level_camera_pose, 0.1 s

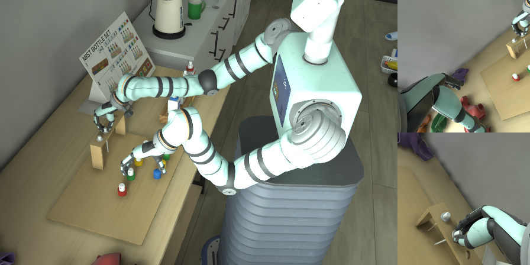R -256 991 1124, 0 100 0, -100 0 2, 6, tips 13 28 105, 20 47 106, 6 47 106. L -82 823 773, 0 100 0, 100 0 2, 81, tips 13 10 103, 18 -89 104, 3 -89 105. Base. Camera 1926, 5 66 75, 100 -7 0
R436748531500600500400500502006t500500500i500500500m500500500 L480706443500600500600500502081t500500500i500500500m500500500 B500500500

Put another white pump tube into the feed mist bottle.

R436748531500600500400500502000t501516495i498495498m499496497
